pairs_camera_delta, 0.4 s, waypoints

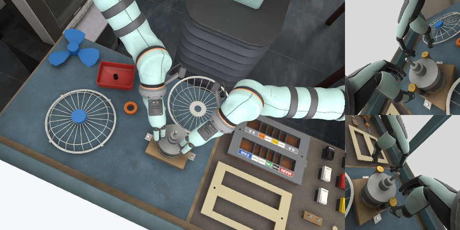R -41 35 655, -10 42 90, 10 91 -41, 39, tips 13 14 104, 20 65 105, 5 66 105. L 52 77 650, -16 39 91, 77 -52 36, 40, tips 13 -13 105, 20 -66 105, 5 -65 105. Base. Camera 756, 11 -36 -93

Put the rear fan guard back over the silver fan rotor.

R: position x=+11 y=-51 z=+20 rotation rx=+4.3 ry=-7.8 rz=-17.0 grip=-1 thumb thumb_x=+0 thumb_y=+2 thumb_z=+0 index index_x=+0 index_y=-1 index_z=+0 middle middle_x=+0 middle_y=-1 middle_z=+0 | L: position x=+48 y=-37 z=+18 rotation rx=-1.2 ry=+9.4 rz=+17.7 thumb thumb_x=+0 thumb_y=-1 thumb_z=+0 index index_x=+0 index_y=+1 index_z=+0 middle middle_x=+0 middle_y=+1 middle_z=+0 | base forward=+0 left=+0 turn_left=+0.0
